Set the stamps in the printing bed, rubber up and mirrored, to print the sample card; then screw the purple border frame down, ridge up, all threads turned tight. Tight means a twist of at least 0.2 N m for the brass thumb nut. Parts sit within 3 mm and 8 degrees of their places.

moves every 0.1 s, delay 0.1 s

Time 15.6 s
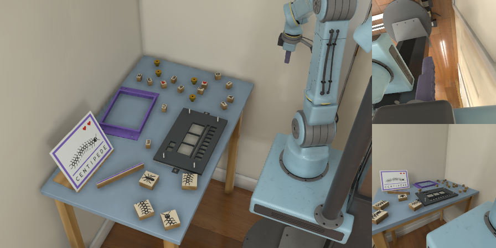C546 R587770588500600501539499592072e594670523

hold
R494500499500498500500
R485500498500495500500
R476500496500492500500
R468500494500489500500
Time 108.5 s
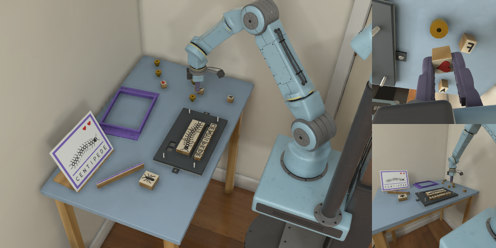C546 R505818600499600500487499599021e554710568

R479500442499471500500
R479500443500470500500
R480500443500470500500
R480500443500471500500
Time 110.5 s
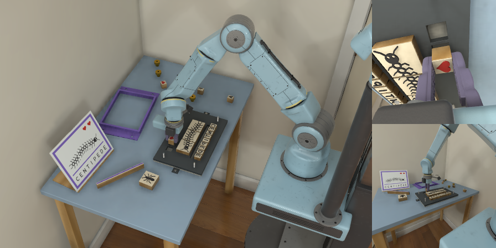C546 R484827541499600500407500538021e535712548

R499509500
R500506500
hold
hold
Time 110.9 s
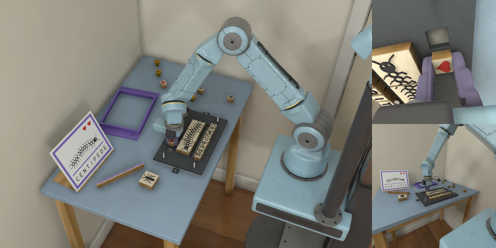C546 R484830541499600500407499538021e533714548

R500501500500500500510
R500501500500500500505
hold
hold
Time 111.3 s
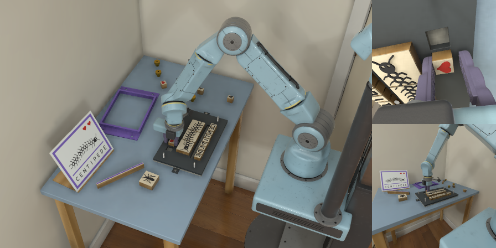C546 R484831541499600500407499538031e533714548

hold
hold
hold
hold
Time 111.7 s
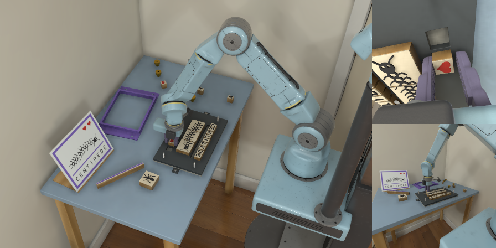C546 R484831541499600500407499538026e533714548

R500498500
R501488500
R501479503500502500505
R497477518500515500500
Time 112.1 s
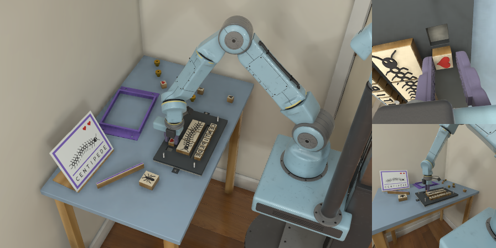C546 R485827541499600500408499538026e534713548

R493483535500529500500
R490491548500540500500
R489497553500544500500
R488501556500546500500e496514519
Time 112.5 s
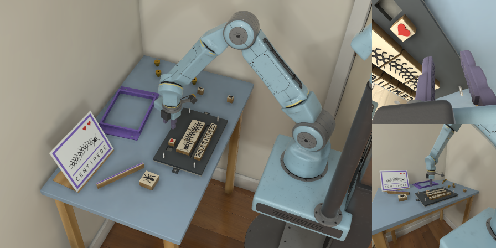C546 R481821557499600500434499576031e538711551

R489502556500546500500e494516519
R489501556500547500500
R489501556500547500500
R489501556500546500500
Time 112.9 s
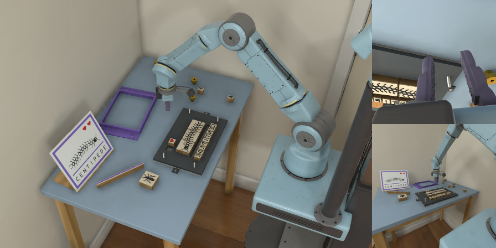C546 R477821581499600500499500600031e536717558

R488501557500546500500
R488501556500546500500
R488501556501547500500
R489502553501544500500
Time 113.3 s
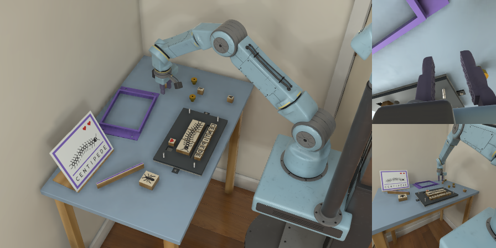C546 R472821606499600499564501577031e531728565

R490502549500540500500
R492506538500531500500
R495508523500520500500
R497506511500510500500
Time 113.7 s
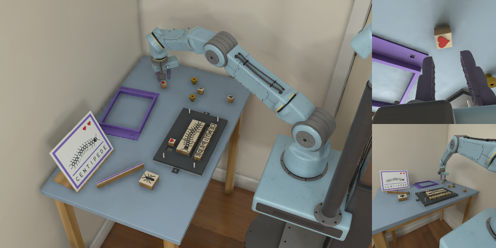C546 R468823624500600499594501534031e526745572

hold
hold
hold
R501508499501496500500
